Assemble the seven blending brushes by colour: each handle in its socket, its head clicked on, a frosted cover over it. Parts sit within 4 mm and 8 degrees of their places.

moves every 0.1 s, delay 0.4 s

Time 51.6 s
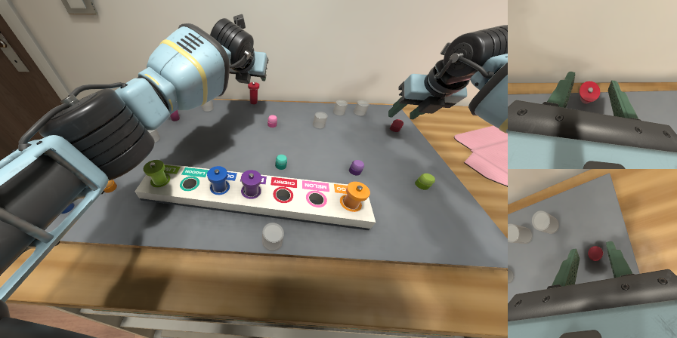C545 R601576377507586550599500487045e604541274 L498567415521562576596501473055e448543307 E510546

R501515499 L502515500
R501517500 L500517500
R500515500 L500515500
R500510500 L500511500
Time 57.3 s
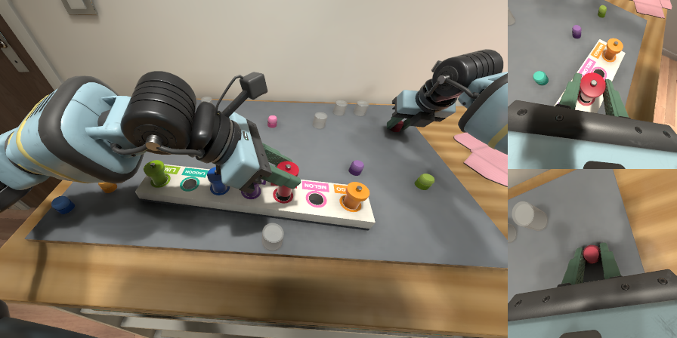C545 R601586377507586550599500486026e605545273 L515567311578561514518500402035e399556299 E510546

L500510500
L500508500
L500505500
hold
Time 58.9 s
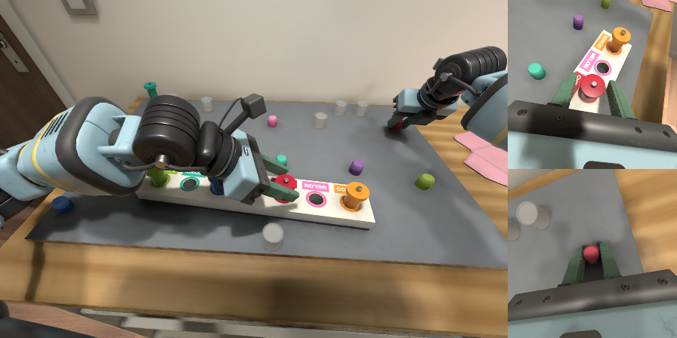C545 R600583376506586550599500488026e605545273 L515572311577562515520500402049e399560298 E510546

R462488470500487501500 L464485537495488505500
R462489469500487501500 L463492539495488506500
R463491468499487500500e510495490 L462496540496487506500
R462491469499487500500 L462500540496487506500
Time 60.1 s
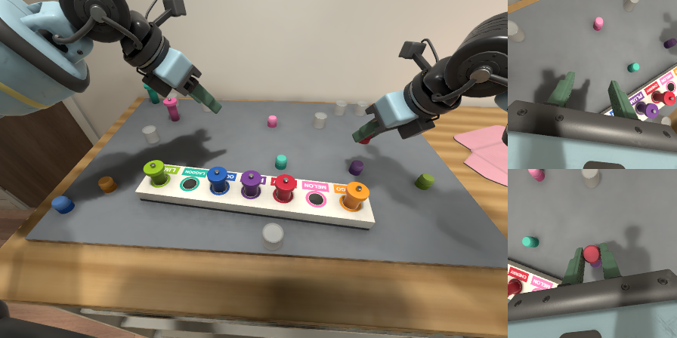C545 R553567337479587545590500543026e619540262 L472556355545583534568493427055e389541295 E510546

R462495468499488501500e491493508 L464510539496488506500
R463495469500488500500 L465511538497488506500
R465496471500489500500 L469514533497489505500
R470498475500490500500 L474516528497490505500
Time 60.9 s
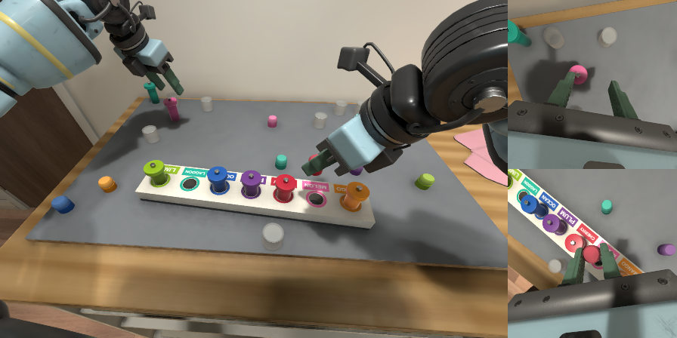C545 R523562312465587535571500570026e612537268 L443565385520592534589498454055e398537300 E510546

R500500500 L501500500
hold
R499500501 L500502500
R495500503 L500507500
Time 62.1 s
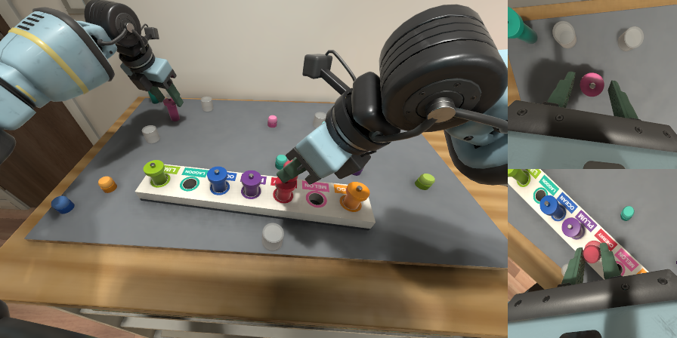C545 R514564311463587533567500574026e605537273 L440576388515593534591500460055e401541301 E510546

R500509500
R500510500
R500513500
R500516500
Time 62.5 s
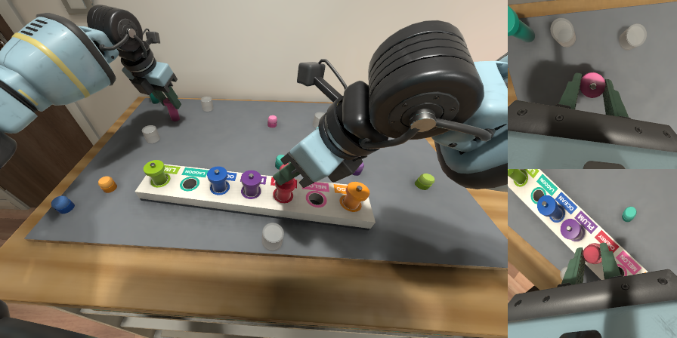C545 R513567312463587533567500574026e605539273 L440577388515593534591500460035e400542301 E510546

R500518500
R500519500
R500520500
R500521500
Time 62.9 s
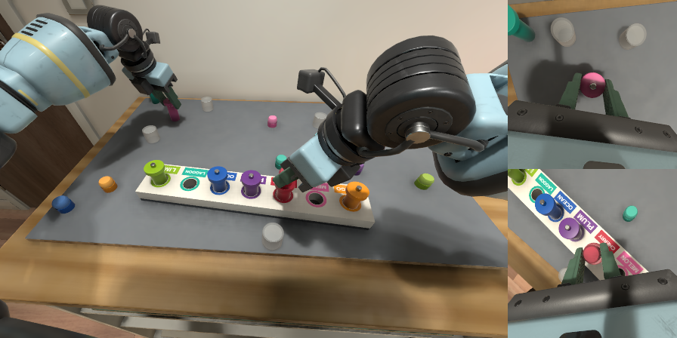C545 R513569312462586535567500574026e605540274 L440577389515593534591500460035e400542302 E510546

hold
hold
hold
hold
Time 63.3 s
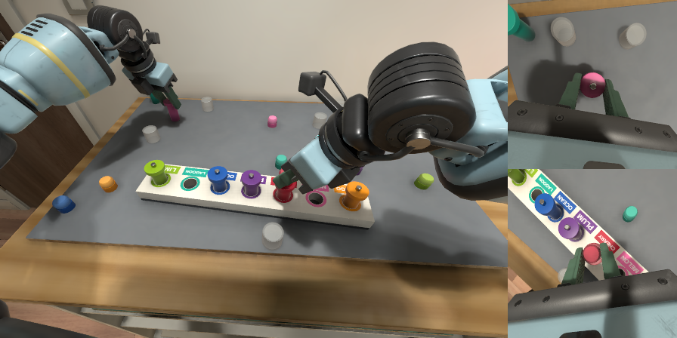C545 R513569312461585536567499574026e606541273 L440577389515593534591500460035e400542302 E510546

L500502503
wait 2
R500519500
R500512500
R500505500 L501500502
R500499500 L503493500500502500500
R500495499 L506484495500503500500
R500494499 L515475484500505500500
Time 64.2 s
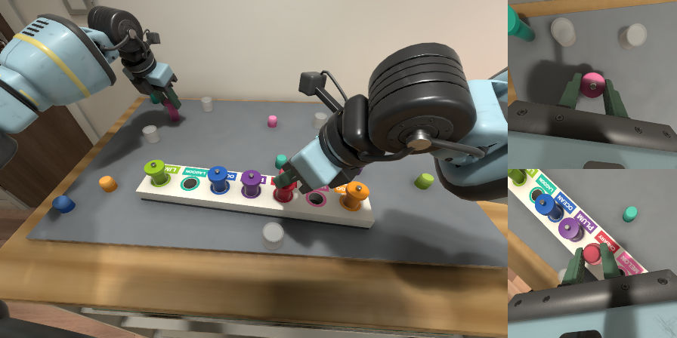C545 R513569312461585536567499574026e606541273 L440577389515593534591500460035e401542302 E510546

R501498499 L524471475500508500500
R501503499 L530471469500509500500
R501506499499500500514 L533473467500509500500
R501505499 L535477466500509500500
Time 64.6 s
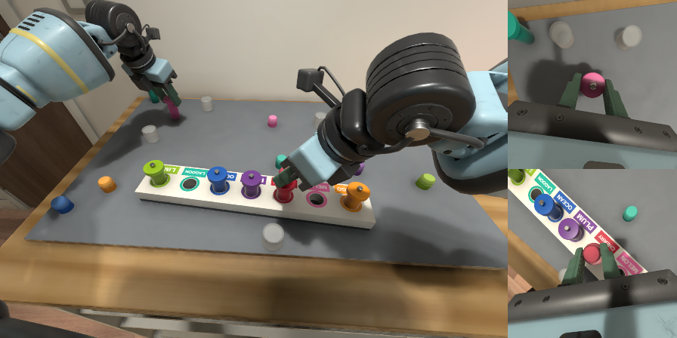C545 R513568312463586534567500574026e605540273 L442572387516593533590500457035e400539301 E510546

Re499498500 L535477466499509500500
L535479465499509500500
R500499500 L535479465500509499500
R501492500 L535481465499509499500
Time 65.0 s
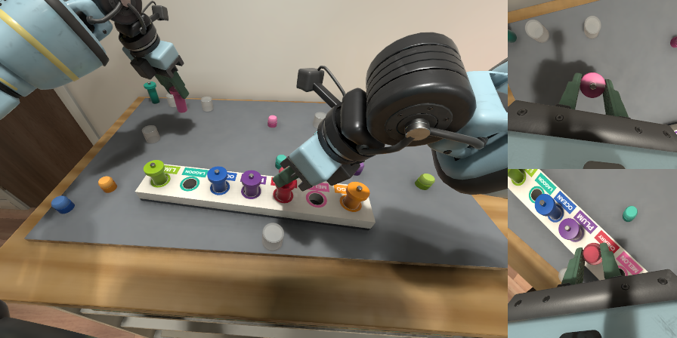C545 R513569312462586534567500574039e605541273 L455560374520593532584501445035e399536300 E510546

R504482500 L535481465499509500500
R515474505 L536481465500509500500
R528471511500500500505 L536482464500509500500
R539484518 L537484464500509500500e518487504
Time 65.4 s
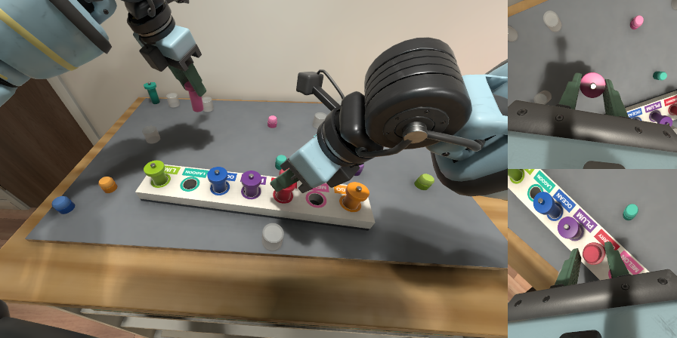C545 R513569312463587533567501574040e605540273 L470551359524593529576500435035e402532301 E510546

R545501523e523504481 L537484464500509500500e520486503
R547513526 L537486464499509500500e523487504
R546517526 L537488463499509500500
R544522525 L537491463500509500500
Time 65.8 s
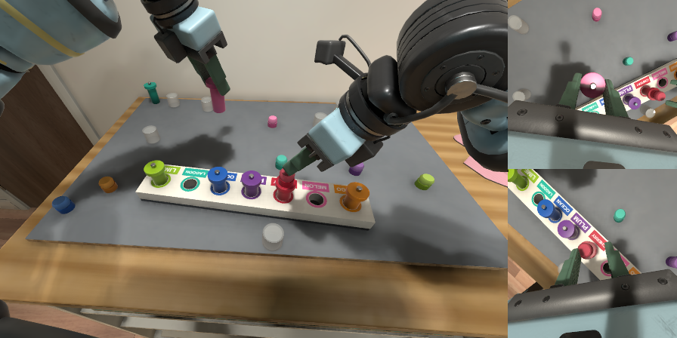C545 R519559314463587533567500574040e608536271 L484544345528593525567500426035e407529303 E510546

R542524524 L537495463500509500500
R537526521 L537503463500509499500
R530526517 L536512464500509499500
R518522511 L529526471500509500500
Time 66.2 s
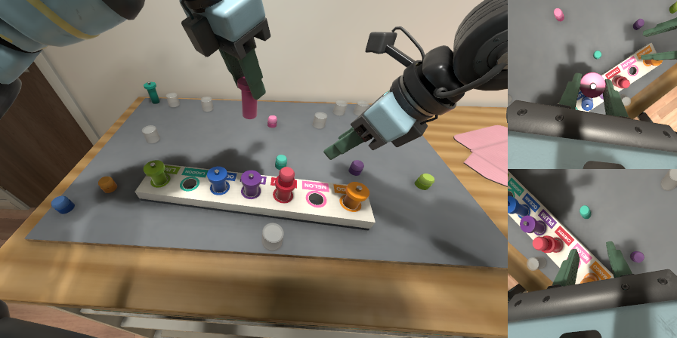C545 R541563326463587533567501574045e619541261 L502537327531593521555500417035e420522305 E510546

R508516505 L522538479499509500500
R501509501 L513542487499508500500
L506540493500507500500
L502530497500505500500
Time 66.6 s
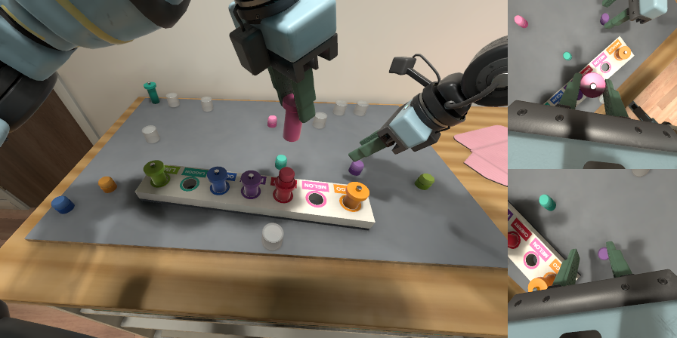C545 R555573333463587533567501574045e622546258 L516539313533593517545500411035e428522306 E510546

L500518499500503500500
L500508500
L500503500500501500500
hold
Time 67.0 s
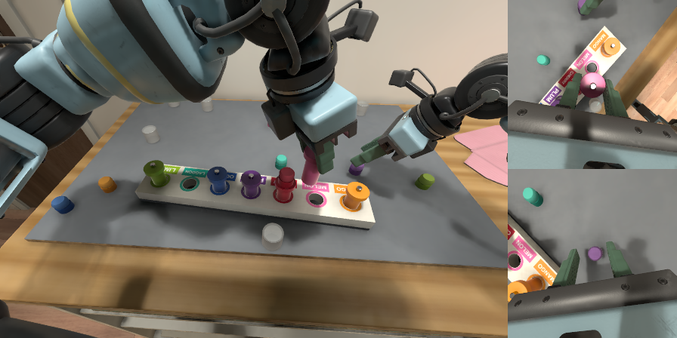C545 R557577335463587533567500574045e622548257 L522556307535593513534500406035e432531308 E510546

hold
hold
hold
L499499500
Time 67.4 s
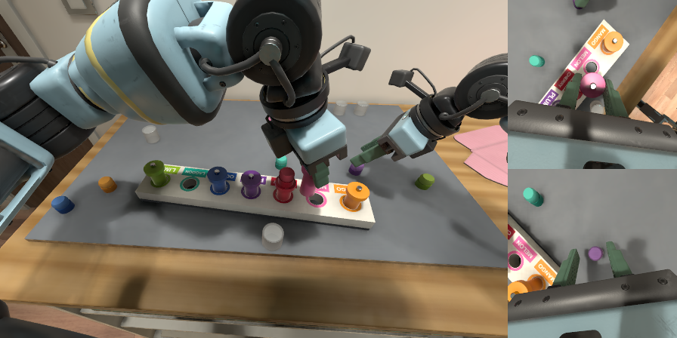C545 R557577335463587533567500574045e622548257 L523561306535593512531500405035e431534308 E510546

L499499499
L500499499
hold
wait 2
R501506500 L505500502
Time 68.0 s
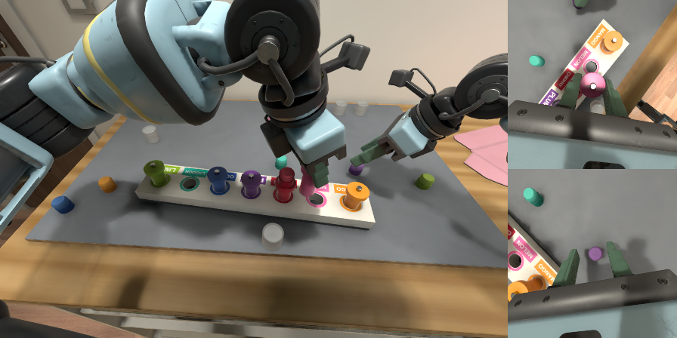C545 R557577335463587533567500574045e622548257 L522560306535593511531500405035e431534308 E510546

R501513501 L510501504
R502517501 L513502505
R501517501 L513503505
R500513500 L510505504
R500509499501500500460 L506509502
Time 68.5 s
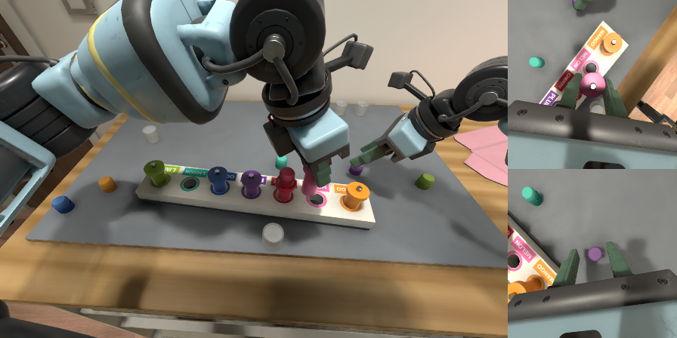C545 R557580335463587533567500574045e623549257 L525560307535593511531500405035e433534308 E510546

R500504500501500500460 L503513501
R500501500500500500460 L501516500
R500500500500500500471 L500514500
L499511500
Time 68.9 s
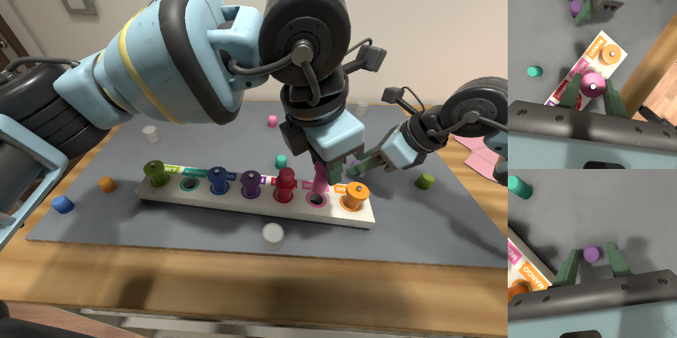C545 R557585335463587533567500574045e623551257 L529562309535593511531500405035e436535308 E510546

L499510500
L500511500
L500512500
L500511500
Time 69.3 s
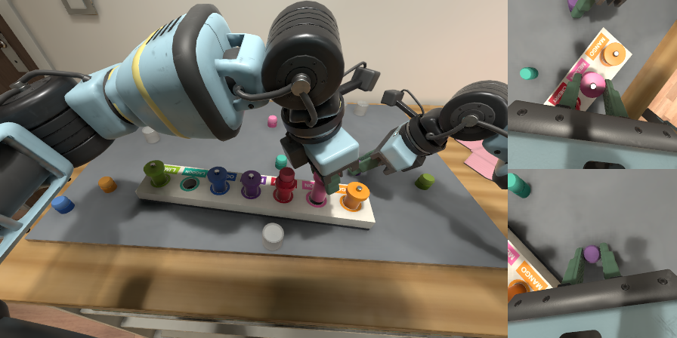C545 R557586335463587534567500574026e623552256 L529569309535593511531500405035e436539308 E510546

L500508500
L500505500
hold
hold
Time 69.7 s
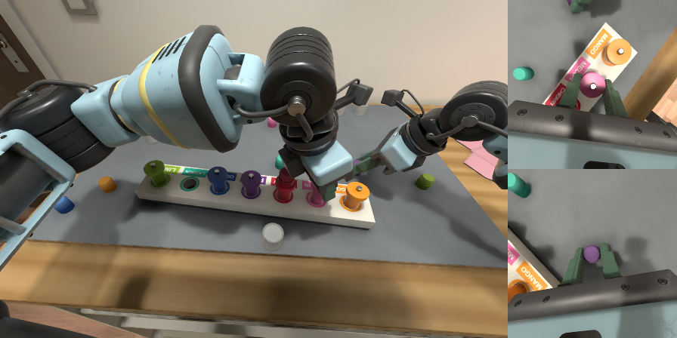C545 R557586335463587534567500574026e623552256 L529574309535593511531500405035e435541309 E510546

L500502500500500500514
hold
hold
hold
R500496500 L500495500500499500500
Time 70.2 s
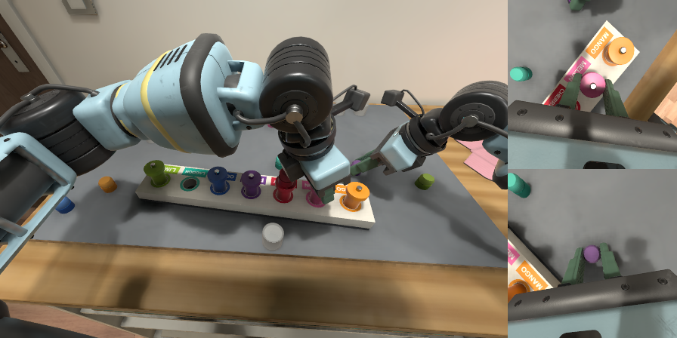C545 R557586335463587534567500574026e623552256 L529575309536593511531500405035e435542309 E510546

R499490500 L498487500501497500500
R495481498500499500500 L493476504502494499500
R489472495500498500500e497485506 L485466511502492498500
R482469491499498500500 L476465520503490498506
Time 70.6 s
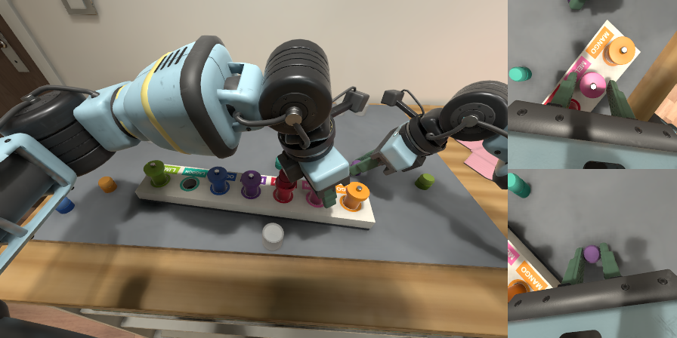C545 R557586335463587534567500574026e623552256 L529575309536593511531500405049e435542309 E510546

R476472488499498500500 L469472528503489498500e470483497
R471476487500498500500 L464481533503489498500e467490496
R469479486500498500500 L462487536503488497500
R468481485500497500500 L462492537503488497500
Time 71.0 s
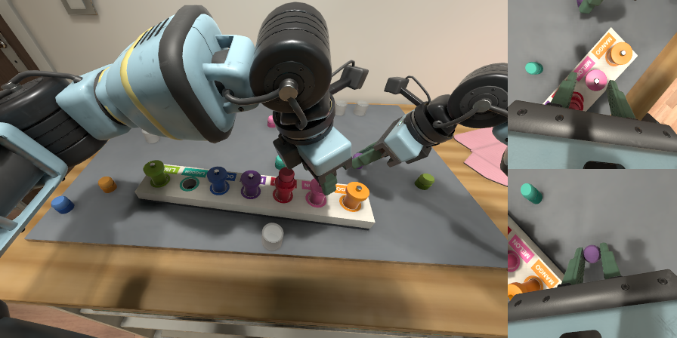C545 R554576333462586533566500575026e622546258 L524563312536592518540502408049e430535308 E510546

R467482484500497500500 L462495537503489498500
R466484484500498500500 L462498537503489498500
R466485484500498500500 L461499537504488498500
R466486484500497500500 L461500537504488498500
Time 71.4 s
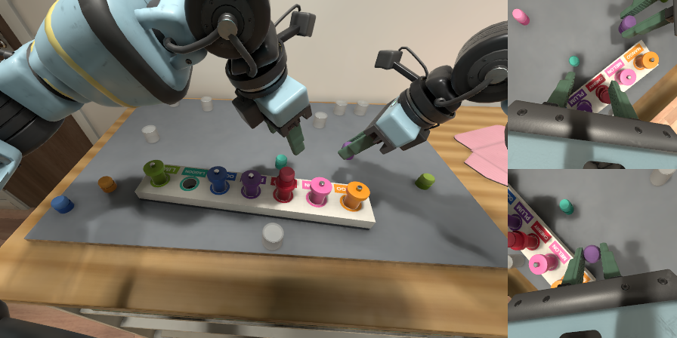C545 R543567328461587532564500577026e619543262 L511556324535590527554504416055e419533307 E510546

R465487483 L461500537503489498500
R465488483499498500500 L462501538503489498500
R465490483499497500500e480487513 L462502538504488498500e481502491
R467494484 L461503537504488498500
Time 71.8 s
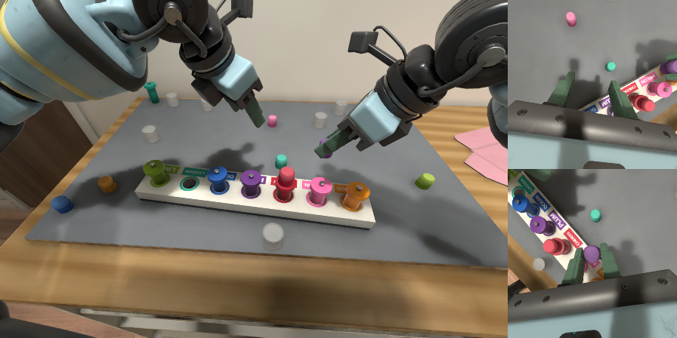C545 R529560321461587531561500579026e612538268 L494554340533587537568505426055e406535303 E510546

R470499485500498501500 L461502537503489498500
R478505489 L462503537503489497500
R489509495500499500500 L462503537504488497500
R496508498 L462504537504488498500
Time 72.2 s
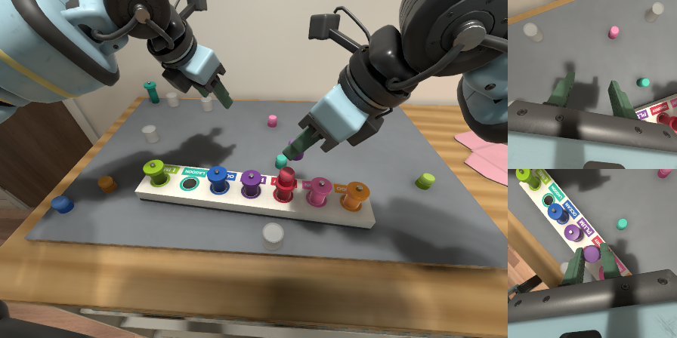C545 R512555313459587528558500582026e601532275 L475555359528583548581507441055e395537299 E510546

L462504537503489498500
L462505537503489498500
L461506537504488498500
L462506537504488498500
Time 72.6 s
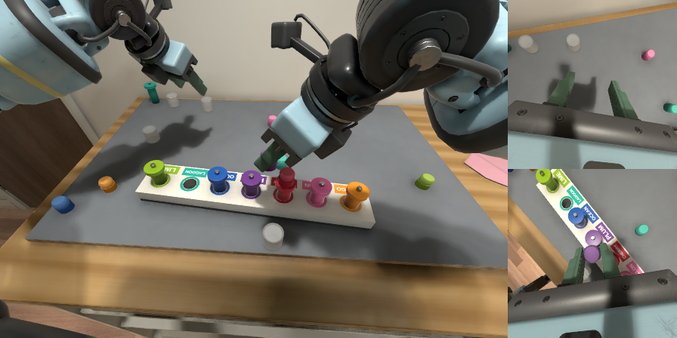C545 R504557309459587528556500583026e598533277 L458557375522580556590506456055e392539296 E510546

L462506536504489498500
L463507536504489498500
L463508537503488498500
L465510535503489498500
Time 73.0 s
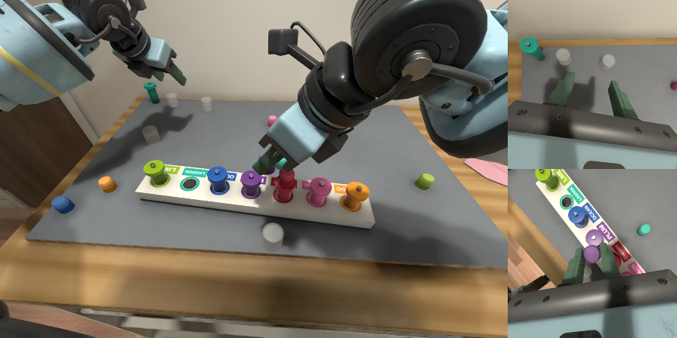C545 R504557309459587528556500583026e598533277 L444559389515577562595505471055e391540296 E510546

L469512531504490498500
L477513522503492498500
L488512513502495499500
R500500500 L496508506501497500500
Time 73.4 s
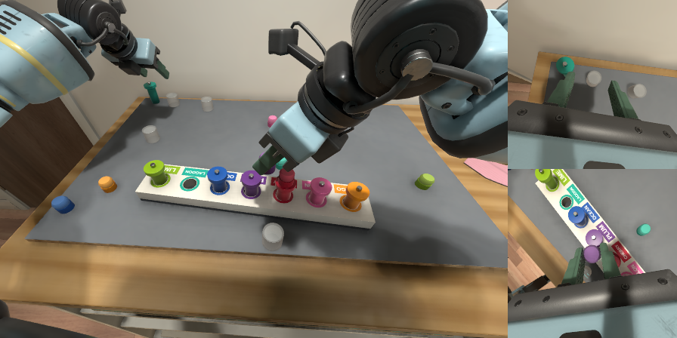C545 R504557309459587528556500583026e598533277 L427562405507574567599502488055e396541299 E510546

hold
L500500500
hold
hold
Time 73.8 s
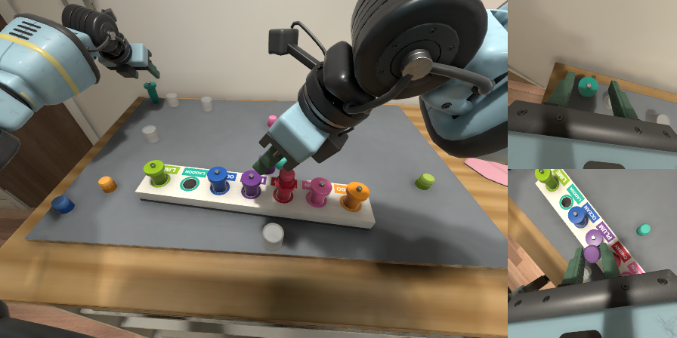C545 R504557309459587528556500583026e598533277 L416567415501571570600500499055e402542302 E510546

R495501504 L500506501
R490501507 L499513501
R487502509 L499517501
R486503509 L499516501
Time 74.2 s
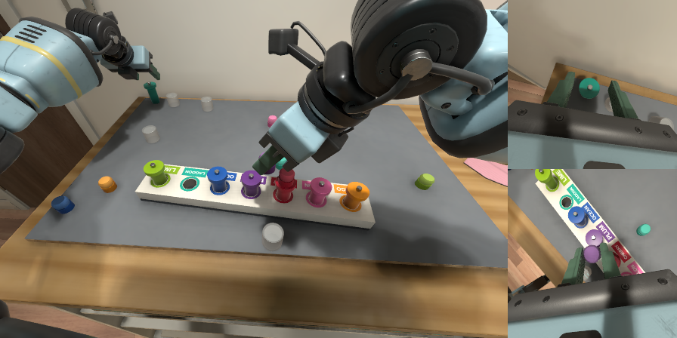C545 R504557309459587528556500583026e598533277 L416568415500571571600500500055e402543302 E510546

R490506507 L500512500
R494509504 L500508500501500500460
R498513502 L501504500501501500460
R499516500 L500502500500501500460
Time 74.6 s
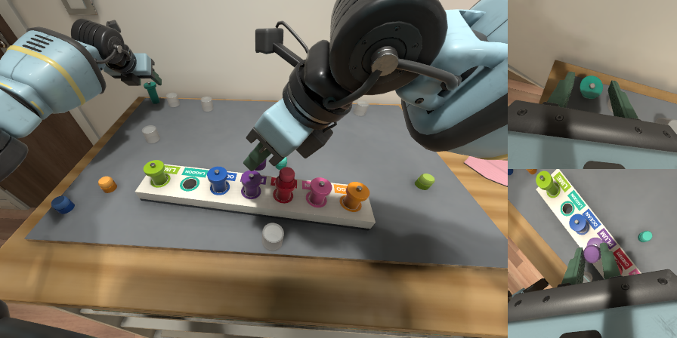C545 R500558312459587528556500583026e594533279 L416573415500571570600500500055e402545302 E510546

R500515500 L500500500500500500464
R501512500
R501509500
R500509500
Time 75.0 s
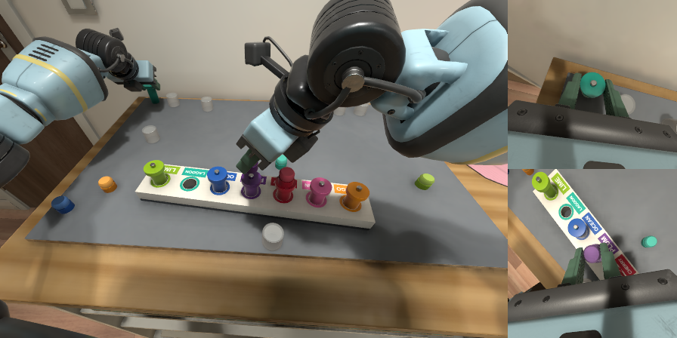C545 R497563314459587528556500583026e591535280 L416576416500570571600500500035e401547301 E510546

R500512500
R500516500
R500520500
R500521500
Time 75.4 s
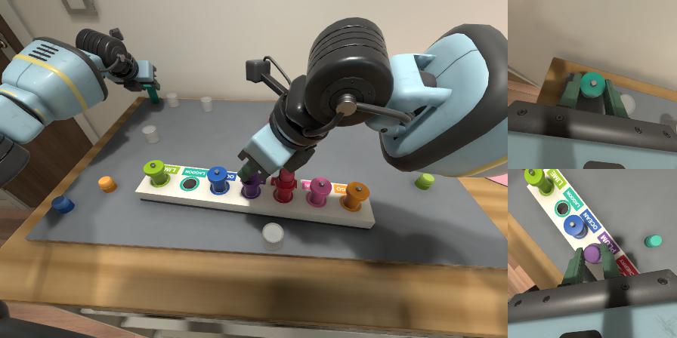C545 R497567314458586528556500583026e592539280 L416576416500570571600500500035e401547302 E510546

R500523499
R500522499
R500523500497500498500 L500501502
hold
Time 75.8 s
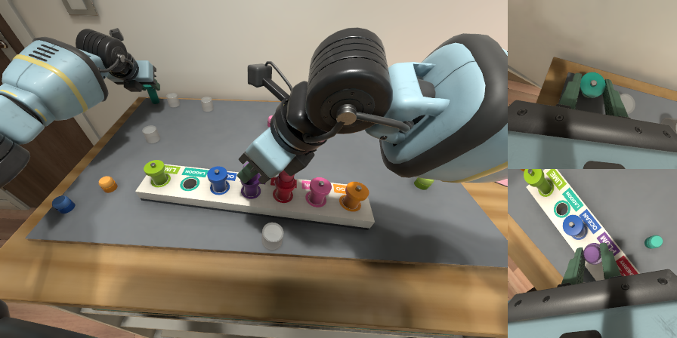C545 R497568314457585529556500583026e593540280 L416576416500570571600500500035e401547302 E510546

hold
hold
hold
L500502503
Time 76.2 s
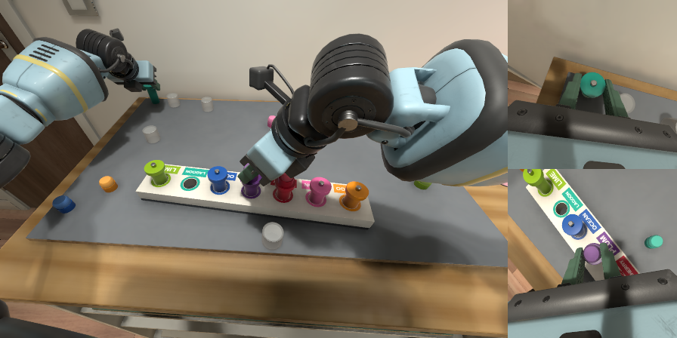C545 R498568315456585531556499583026e593541280 L416576416500570571600500500035e401547302 E510546

hold
L500502503
hold
L500502502
R499522500 L500501501
R499514500 L501495499499502500500
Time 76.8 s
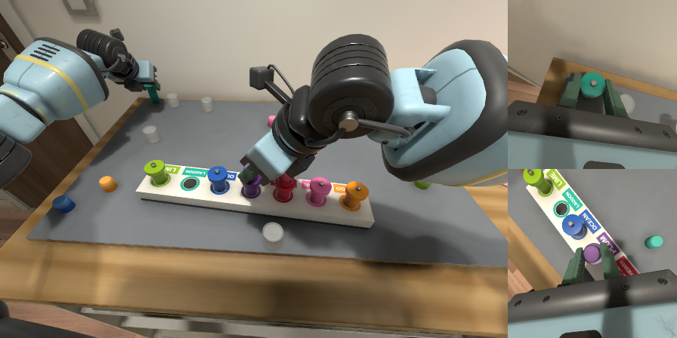C545 R498568315456585531556499583026e593541280 L416576416500570571600500500035e402547302 E510546

R500505499 L503487494499506500500
R500500499 L507481481500510500500e473495487
R500495499 L511478465500514500500e460496479
R500494499 L514480454500516499500e457499474
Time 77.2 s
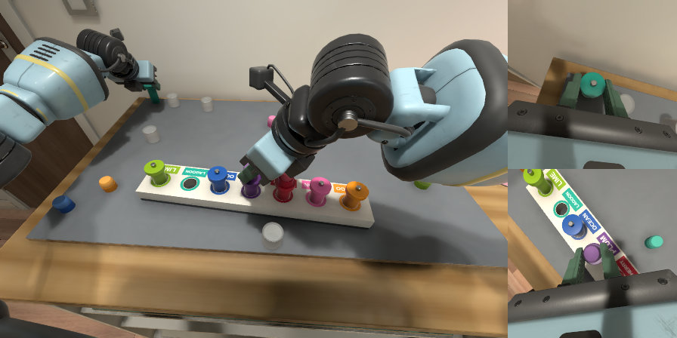C545 R497568315457585531556499583026e593541280 L416576416500570571600500500035e402547302 E510546

R500497499 L516484450500518499500e460500472
R500503499 L517488449499519500500
R500507499499500500513 L517490448499518500500
L518490448500518500500
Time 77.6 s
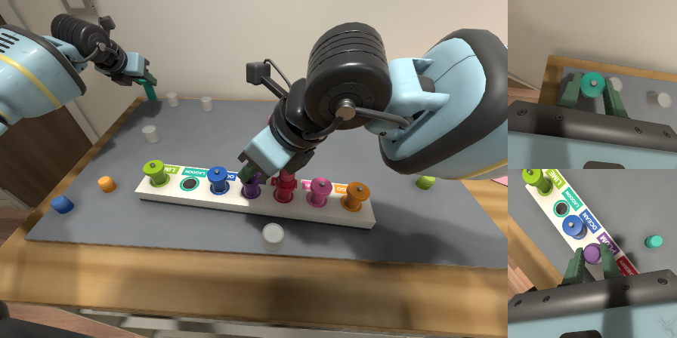C545 R497567314458586528556500583026e592539280 L419568405512570570599500483035e391545296 E510546

R501502499 L518491447500518500500
L517492447499519500500
R500500500 L517492447499519500500
R501494499500499500500 L518492447499518500500
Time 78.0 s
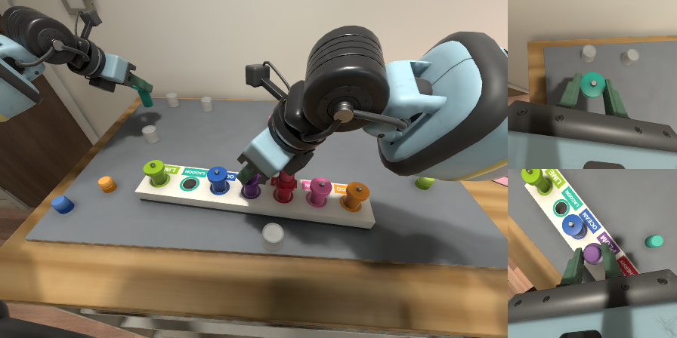C545 R497568314458586528556500583035e592539280 L427562383529570565591500458035e376545284 E510546

R502486497500498500500 L518492446499518500500
R507484486500497500500e507488496 L518492446500519500500
R512487473500496499515 L517493446500519500500e488493479
R514499465500495500500 L518493446499519499500e489492479
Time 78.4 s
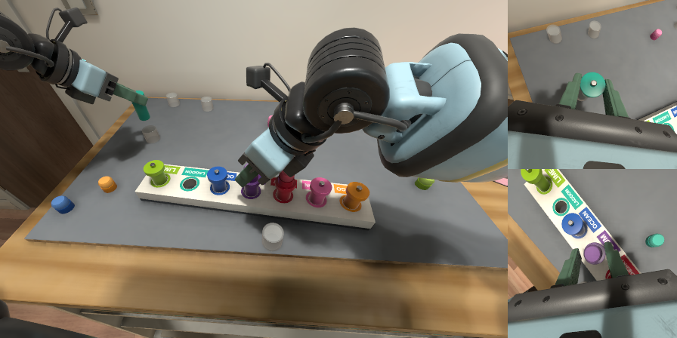C545 R497568314458587528556500583039e592540280 L434558360545571555576501436035e366544273 E510546

R514515462500494500500 L518493446499518499500
R512526466500495500500 L516496450499517500500
R509529473500496500500 L514498455499516500500
R505524483500497500500 L510500466500512500500
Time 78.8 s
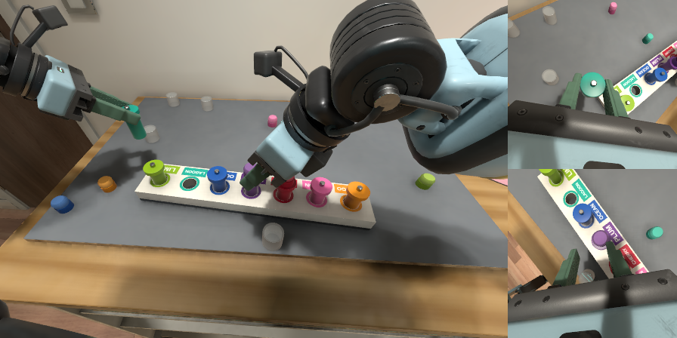C545 R502563304457587525551500586054e598536277 L443554334560570538554501416035e359541261 E510546

R502517492500497500500 L506502479500507500500
R500509498 L503503491499504500500
hold
L501500500
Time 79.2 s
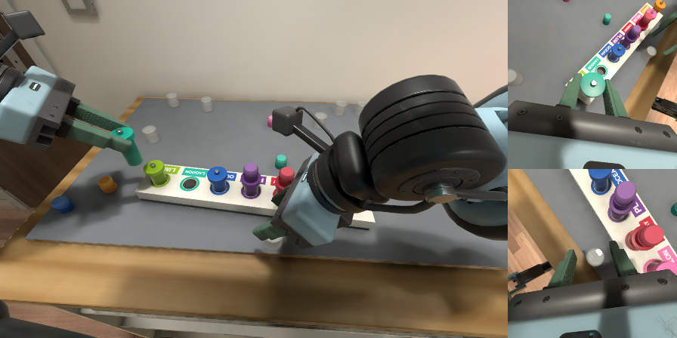C545 R506574292455586523545500589054e605543273 L449553315566571525534501406035e356540255 E510546

hold
R500500500
R501502501 L506500502
R502504503 L513500504
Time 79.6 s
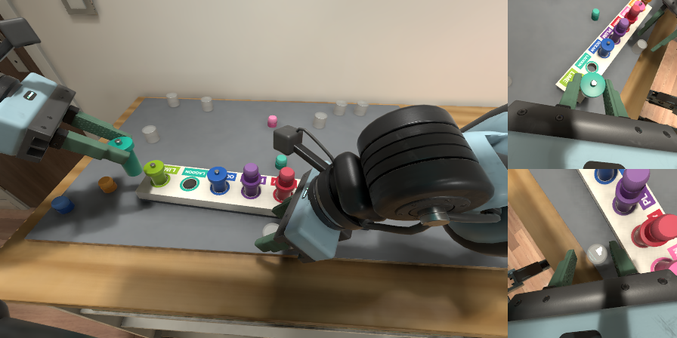C545 R506576291455586522544500590054e605545273 L450554313567571522531500405035e356540254 E510546

R503508503 L522500506
R502512502 L528500507
R501515501 L531501508
R500516501 L530503508
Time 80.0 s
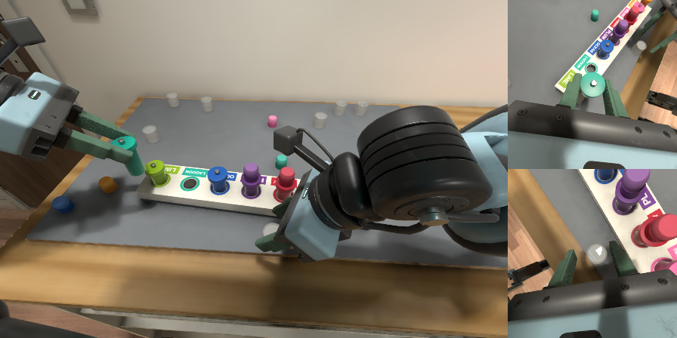C545 R506577291455586522544500590054e606545273 L452554313567571522531500405035e357540256 E510546

R500514500 L523506506e512500519
R500510500500500499479 L514508504e505502509
R500505499 L506513502e501504502
L502519500
